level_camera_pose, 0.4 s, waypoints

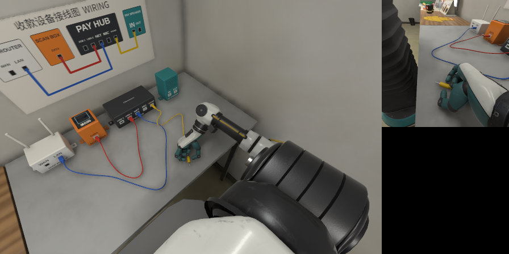R -2 665 330, 9 86 -51, -98 -1 -18, 13, tips 18 27 106, 17 67 108, 7 43 74, -10 40 66, -22 40 59. Base. Head -43 52. Camera 662, 1 79 61, 100 -1 0
R499666333509586449402499482013t500500500i500500500m500500500r500500500l500500500 B500500500 E500500

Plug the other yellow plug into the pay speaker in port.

R500666333509586449402500483006t500505500i500495500r500499500l501500498 E502499
